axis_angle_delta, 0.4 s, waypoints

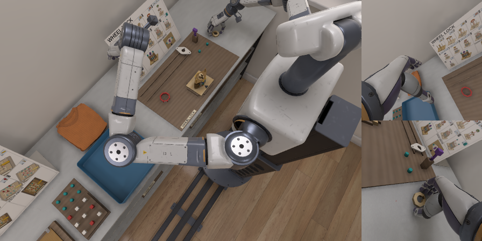R 535 -494 857, 0 0 -100, 71 71 0, 53, tips 15 13 124, 21 81 125, 4 81 126, -13 82 122, -27 84 109. L 586 145 1242, 0 0 -100, -100 0 0, 96, tips 15 12 123, 21 -106 124, 4 -106 125, -13 -107 122, -28 -104 102. Base. Camera 126 401 1880, 22 -25 -94, -81 -59 -3

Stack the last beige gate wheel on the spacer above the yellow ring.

right position: 0.0 0.0 -0.2; rotation: -0.31 -0.94 -0.16 0.1; gripper: 4.2; thumb: 0.0 0.5 0.0; index: 0.0 -0.8 0.0; middle: 0.0 -0.6 0.0; ring: 0.0 -0.8 0.0; little: 0.0 -0.8 0.0
left position: 0.0 0.0 0.0
base: 0.0 0.1 0.0
